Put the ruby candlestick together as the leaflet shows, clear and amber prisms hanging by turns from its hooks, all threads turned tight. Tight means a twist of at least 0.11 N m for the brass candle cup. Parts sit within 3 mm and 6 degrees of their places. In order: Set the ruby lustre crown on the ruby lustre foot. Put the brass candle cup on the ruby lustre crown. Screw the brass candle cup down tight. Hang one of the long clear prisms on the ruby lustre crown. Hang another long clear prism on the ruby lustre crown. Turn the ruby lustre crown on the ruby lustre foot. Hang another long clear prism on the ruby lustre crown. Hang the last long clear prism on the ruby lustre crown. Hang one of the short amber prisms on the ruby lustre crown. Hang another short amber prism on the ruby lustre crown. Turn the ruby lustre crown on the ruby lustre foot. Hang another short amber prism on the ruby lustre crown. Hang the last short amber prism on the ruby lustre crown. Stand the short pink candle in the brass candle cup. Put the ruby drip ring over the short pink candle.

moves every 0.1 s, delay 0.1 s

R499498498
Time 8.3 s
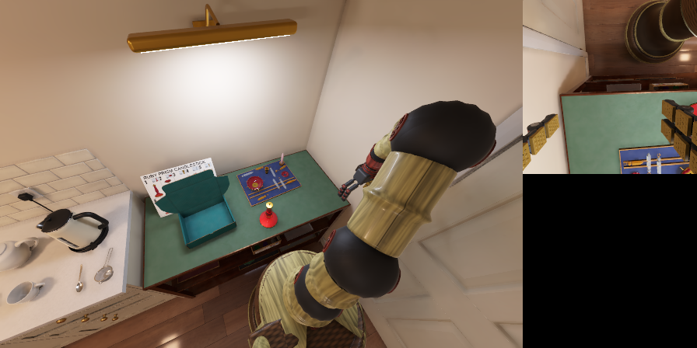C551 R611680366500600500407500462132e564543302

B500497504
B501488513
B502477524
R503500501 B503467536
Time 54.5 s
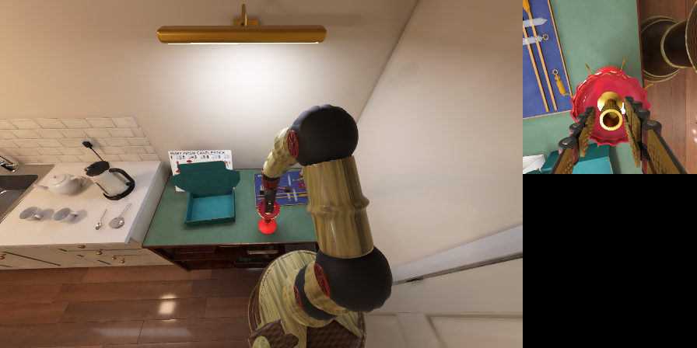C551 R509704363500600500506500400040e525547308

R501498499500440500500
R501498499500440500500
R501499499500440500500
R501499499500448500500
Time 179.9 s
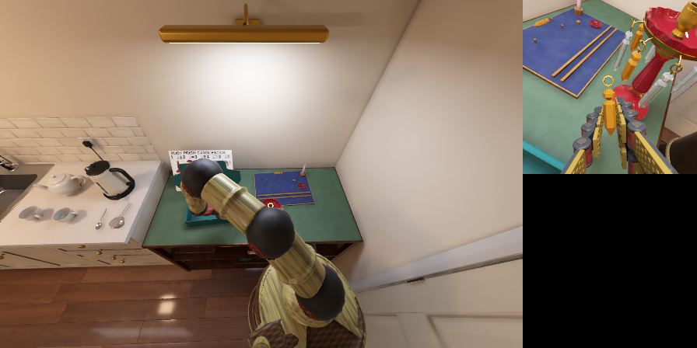C551 R474731367574561527552474418016e461594323

R505493466517486487500
R511494469517486488500
R517495471517485490500
R523495473518485492500
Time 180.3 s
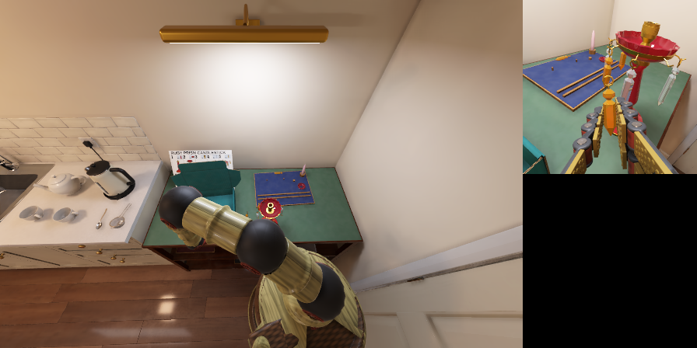C551 R476729353574537556564483425016e449601306

R529495475518484494500
R533495478518484495500
R534495482516485496500
R532496486514487497500
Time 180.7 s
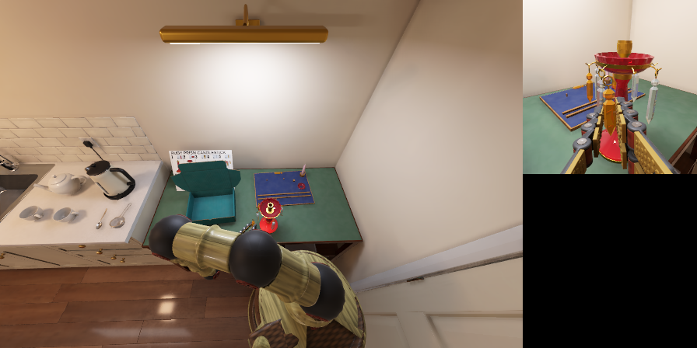C551 R486727344563515576578494438016e443613291

R525497490510491498500
R517497494506495499500
R509498497503498500500
hold
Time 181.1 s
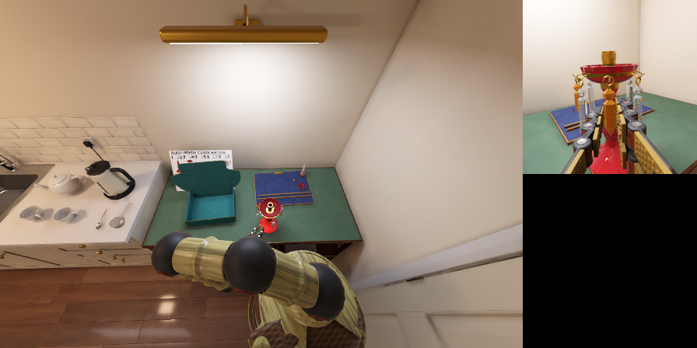C551 R497726340550500586586500450016e442624284

hold
hold
R503498502
R505498506
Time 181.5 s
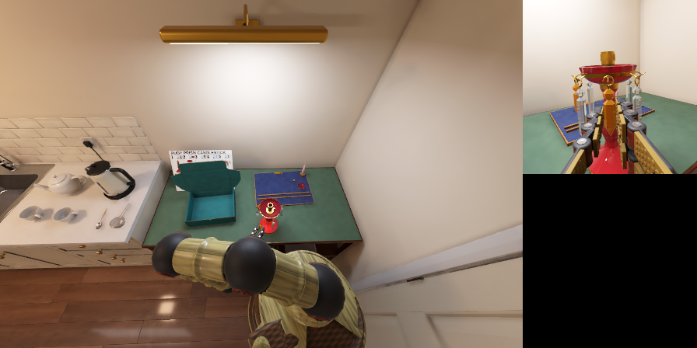C551 R497726340550500586586500450016e442625284

R507498510
R507499511
R507500509
R505501506
